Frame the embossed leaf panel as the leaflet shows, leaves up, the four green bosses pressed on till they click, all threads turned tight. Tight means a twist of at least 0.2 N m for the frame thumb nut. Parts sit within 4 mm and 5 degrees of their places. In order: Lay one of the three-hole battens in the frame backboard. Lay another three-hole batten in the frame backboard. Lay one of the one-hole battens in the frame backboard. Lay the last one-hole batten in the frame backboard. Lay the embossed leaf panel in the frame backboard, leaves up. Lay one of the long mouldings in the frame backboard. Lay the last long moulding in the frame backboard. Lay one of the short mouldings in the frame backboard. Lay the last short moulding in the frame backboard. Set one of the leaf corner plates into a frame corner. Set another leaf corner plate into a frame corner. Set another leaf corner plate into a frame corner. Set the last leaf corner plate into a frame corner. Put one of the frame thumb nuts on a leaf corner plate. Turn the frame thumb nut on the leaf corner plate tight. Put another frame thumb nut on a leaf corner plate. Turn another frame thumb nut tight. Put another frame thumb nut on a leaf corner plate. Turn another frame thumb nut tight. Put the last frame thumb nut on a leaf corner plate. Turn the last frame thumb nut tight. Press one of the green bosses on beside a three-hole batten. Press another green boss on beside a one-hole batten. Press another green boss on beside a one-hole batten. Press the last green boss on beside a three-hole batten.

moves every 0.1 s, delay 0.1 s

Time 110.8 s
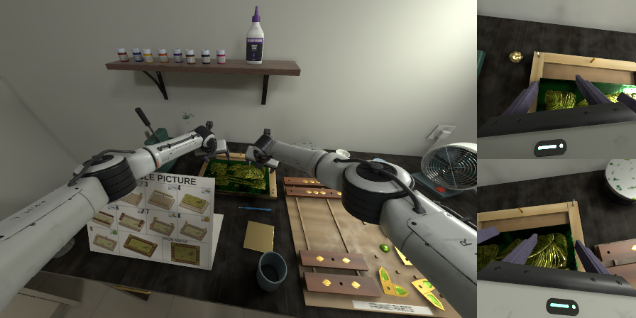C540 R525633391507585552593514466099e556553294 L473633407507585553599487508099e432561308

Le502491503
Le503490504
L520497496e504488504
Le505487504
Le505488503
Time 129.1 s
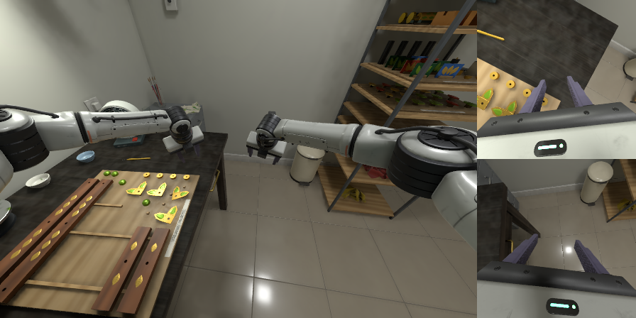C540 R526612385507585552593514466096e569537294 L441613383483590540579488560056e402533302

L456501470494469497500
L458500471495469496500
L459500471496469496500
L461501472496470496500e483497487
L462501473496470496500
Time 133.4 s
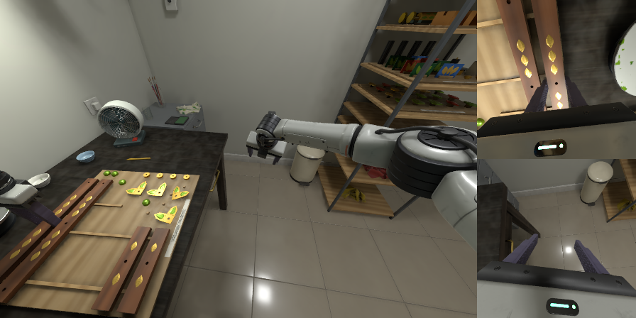C540 R526612385507585552593514466096e569537294 L343626318500600500400500507044e363539248

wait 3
L500493500
L500484499
L498473495
L496467488
L489475469e498505469
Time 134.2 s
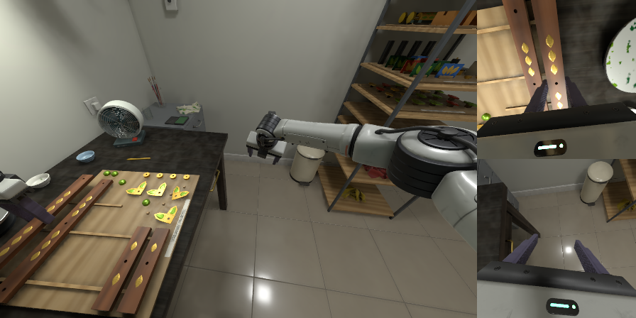C540 R526612385507585552593514466096e569537294 L342616315499600500400499507044e362538243

L483488452e499510455
L480496443500501499500
L480499442
L480500441499501500500
L480500442e510506459
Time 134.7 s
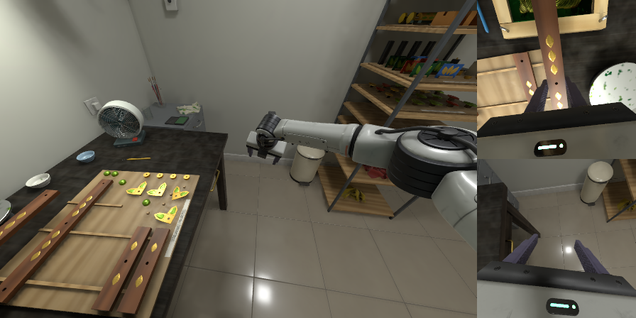C540 R526612385507585552593514466096e569537294 L332613288500600501400500509044e363542222

L479500442499501500500
L479500442
L480500442499501500500
L480500443e514503472
L479499442500501501500
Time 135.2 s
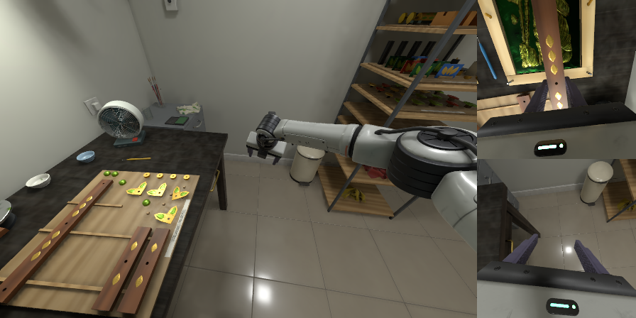C540 R526613385507585552593514466096e569537294 L320613252500600500401500511044e371544197

L479499442500501500500
L479500442499501500500
L480500443
L480500444500501501500
L481500446
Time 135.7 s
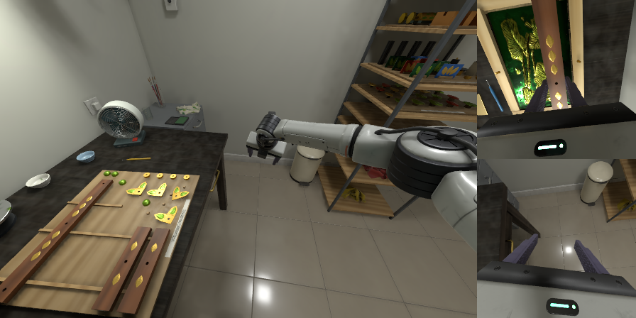C540 R526613385507585552593514466096e569537294 L309613223500600500401500513044e376543189

L484500455
L488499467
L493499483
L498499495
hold
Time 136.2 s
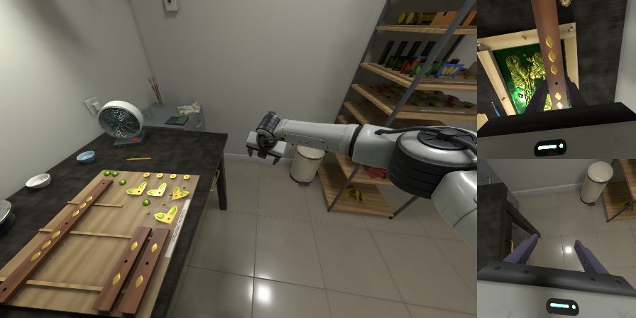C540 R526613385507585552593514466096e569537294 L303613205500600500401500513044e377543188

L500500500499500500500
hold
hold
hold
L493499509
L486499519
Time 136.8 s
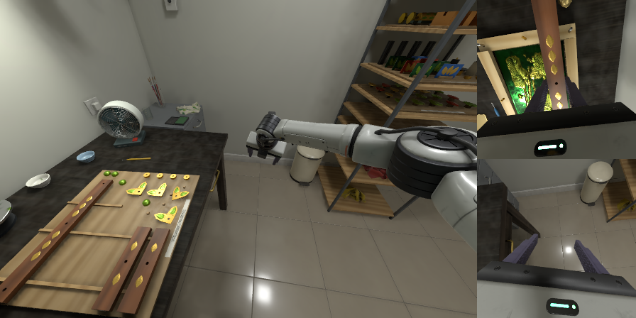C540 R526613385507585552593514466096e569537294 L303613205500600499401500513044e376543188

L481500526
L479500527
L482501522
L487504515
L493505508
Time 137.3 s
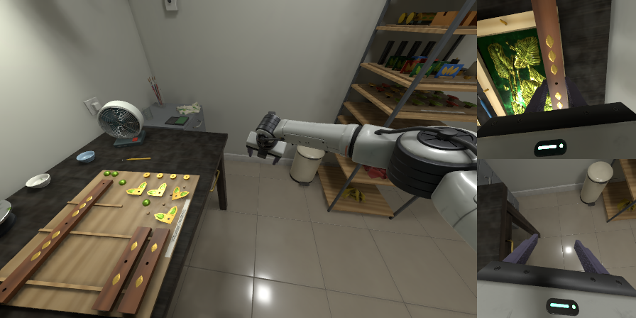C540 R526613385507585552593514466096e569537294 L293614218500600500401500513044e366543207

L498505503
L500506500
L500506499
L500508499
L500510500
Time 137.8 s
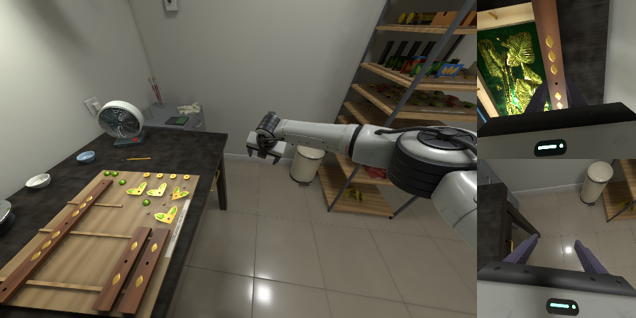C540 R526613385507585552593514466096e569537294 L292617219500600499401500513044e366545208

L500511500
L500511500
hold
L500501501
hold
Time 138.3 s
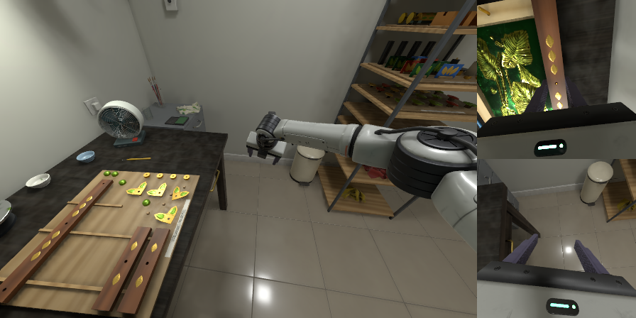C540 R526613385507585552593514466096e569537294 L292622219500600499401500513044e366547209

hold
L500502500
L500505499501500500510
L499504500501500500508
L500501500500500500500
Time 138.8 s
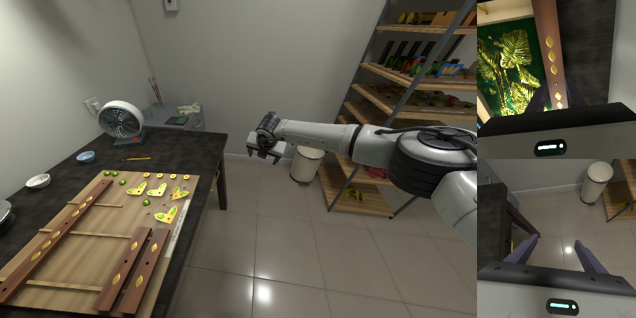C540 R526613385507585552593514466096e569537294 L292624219500600500401500513044e366548210

hold
hold
hold
hold
hold
L501486501
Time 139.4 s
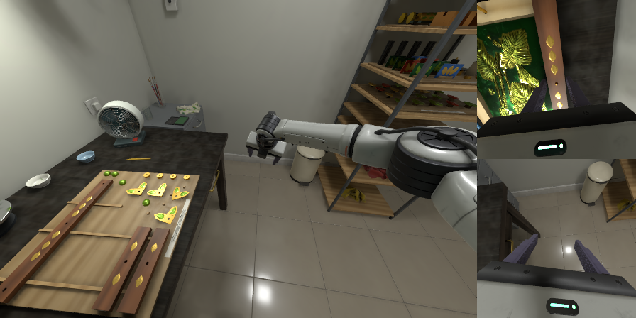C540 R526613385507585552593514466096e569537294 L292624219500600500401500514052e366548210

L503474505500500500505
L513474519
L524481534
L531489544500499500500
L535497550
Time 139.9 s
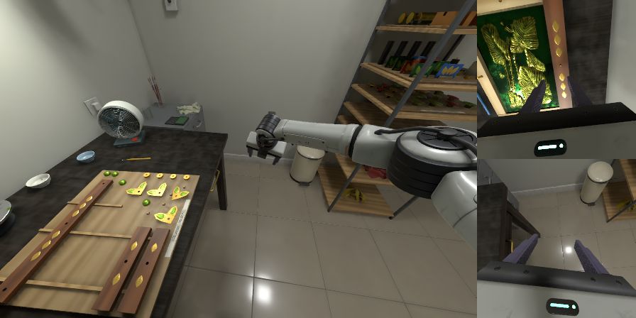C540 R526613385507585552593514466096e569537294 L299613230499600500401499513057e368544202

L536501552
L536502553501499499500
L536501553
L536501553500499498500
L536501553500498499500
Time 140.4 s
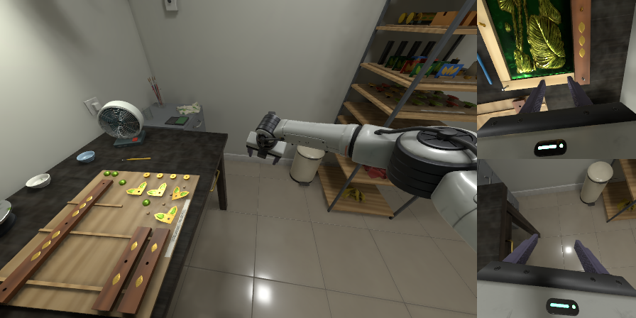C540 R526613385507585552593514466096e569537294 L321613262499600499401499511057e368543203

L537501553e491501523
L536501552501499499500e491504527
L536500552
L536500552501499499500
L536501552
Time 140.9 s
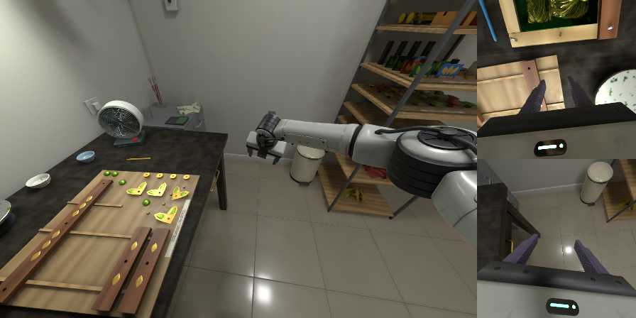C540 R526612385507585552593514466096e569537294 L341613291499600500400499509057e363543219

L535501551500499500500
L533501549
L528500541
L521500531
L512500517501500499500
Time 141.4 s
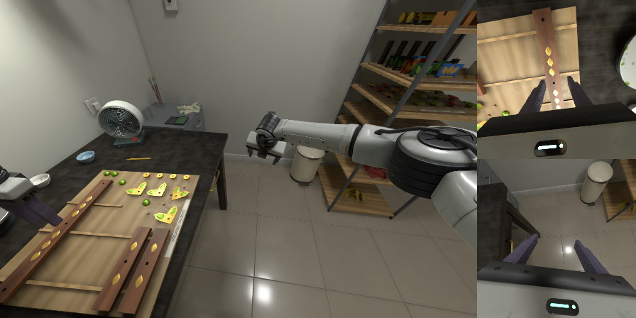C540 R526612385507585552593514466096e569537294 L358614315499600499400499508057e362539241

L504500505
hold
hold
hold
L499511500
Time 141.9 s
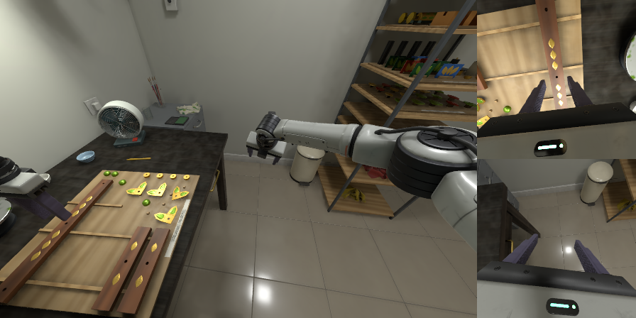C540 R526612385507585552593514466096e569537294 L359614316500600500400500508057e362539242

L499521500
L499522500
L500519500
L500516500
L500514499
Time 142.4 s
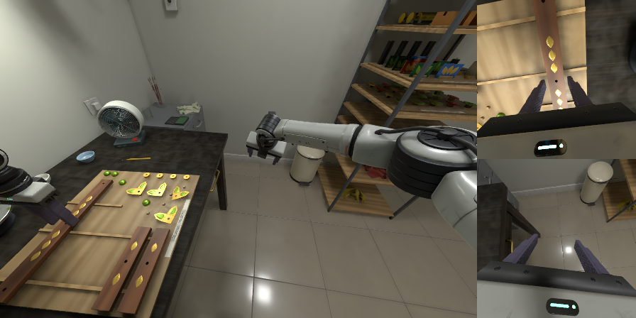C540 R526612385507585552593514466096e569537294 L358624316500600500400500508057e362539243

L500508500
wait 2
L500500500500500500460
L500500500500500500460
L500500500500500500460
hold
L500500500500500500460
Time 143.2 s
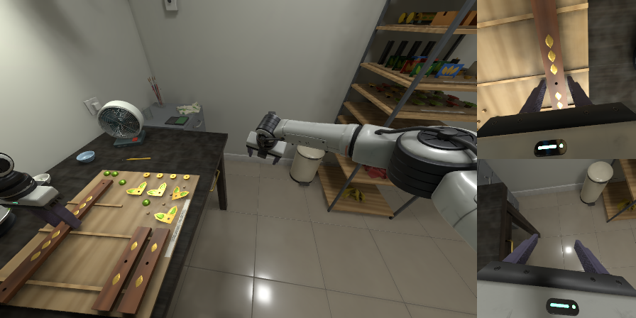C540 R526612385507585552593514466096e569537294 L358627316500600500400500508044e362539244

L500500500500500500490
L500500500500500500490
L500500500500500500490
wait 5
L500493500
L500484499
L498474496
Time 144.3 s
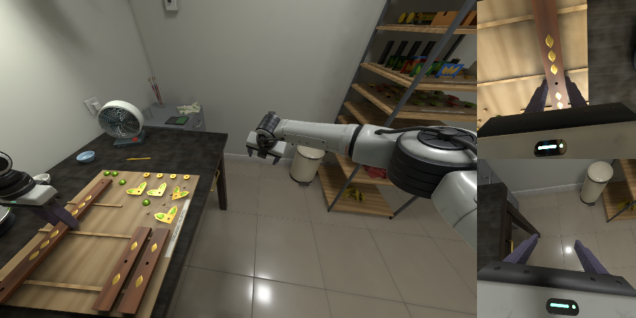C540 R526612385507585552593514466096e569537294 L358624316500600500400500508044e362539244

L495469490e500503484
L489476475500503500500e499508471
L483488461500505500500
L484496460500504500500
L487499469499502500500
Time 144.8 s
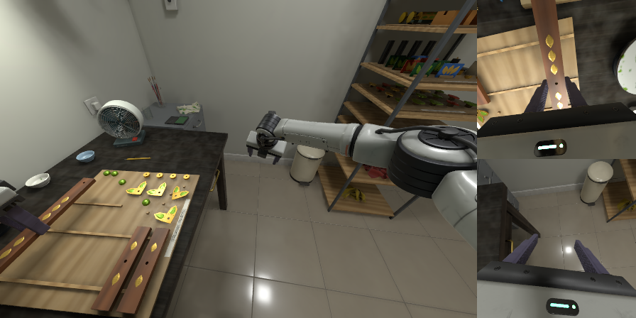C540 R526612385507585552593514466096e569537295 L352613301500600501401500513044e362541227

L493500484499501500500
L498500495
hold
hold
hold
B494500500
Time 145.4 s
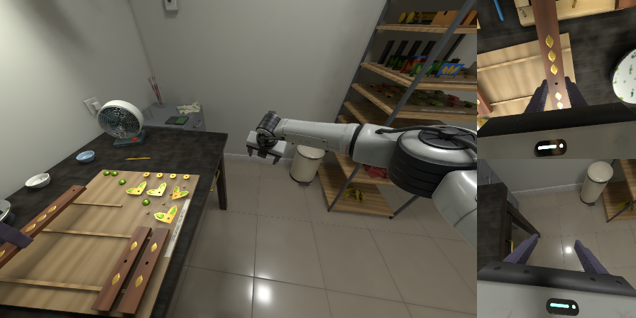C540 R526612385507585552593514466096e569537294 L350613297500600500401500514044e362542223

B484500500
B472500500
B461500500
B452500500
B445500500
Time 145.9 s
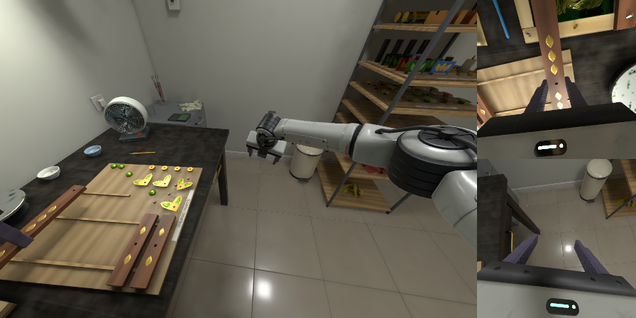C540 R526612384507585552593514466096e569537297 L350613297500600500401500514044e363541225

B440500500
B437500501
B436500501
B438500500
B442500500
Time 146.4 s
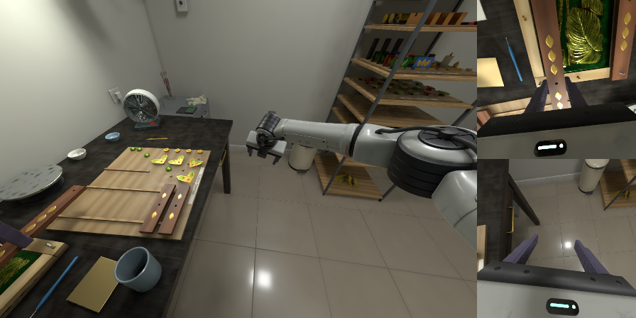C540 R526612385507585552593514466096e569537295 L350613297500600500401500514044e362542223

B448500500
B455500500
B465500500
B475500500
B486500500
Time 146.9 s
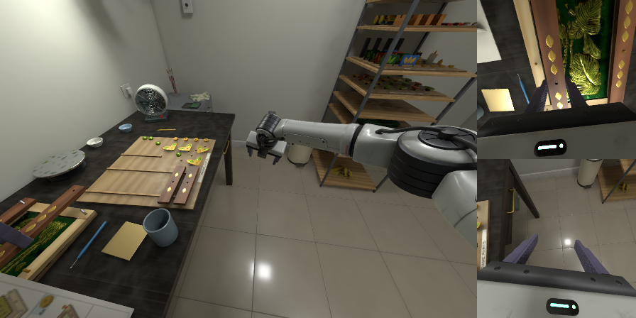C540 R526612385507585552593514466096e569537295 L350613297500600500401500514044e362542223

hold
hold
hold
hold
hold
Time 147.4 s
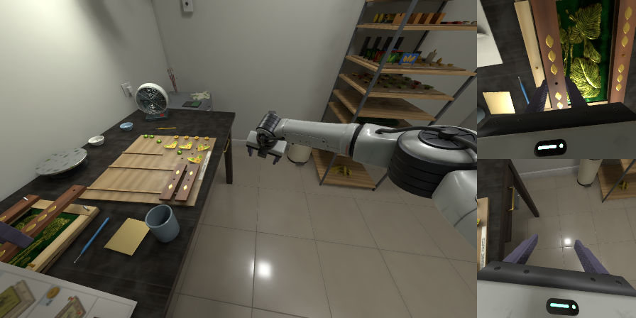C540 R526612385507585552593514466096e569537294 L350613297500600500401500514044e362542223

L500500500
hold
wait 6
L510499491
L521499481
L525500476
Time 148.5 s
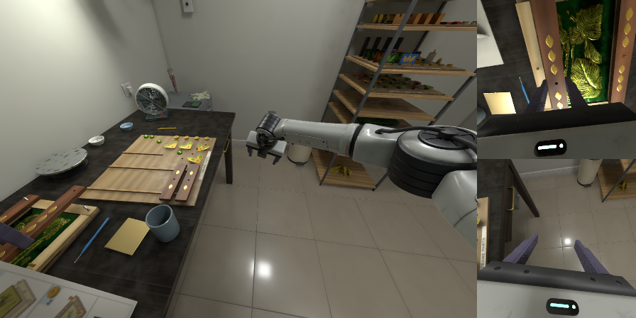C540 R526612385507585552593514466096e569537294 L353613294500600500401499514044e363542218

L523501477
L515504485
L507507494
L503508499
L501508500e500504501
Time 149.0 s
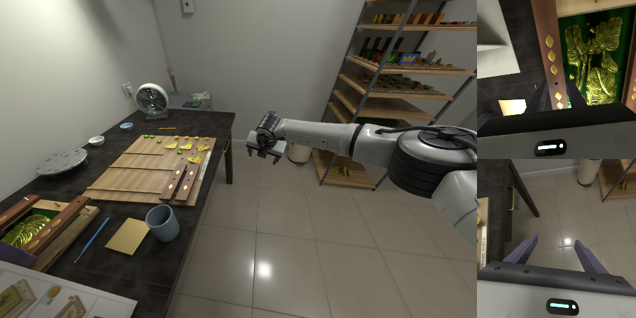C540 R526612385507585552593514466096e569537294 L362615286500600500401500514044e365542212

L500509499
L500510500
L499511500
L499510500
L500506500
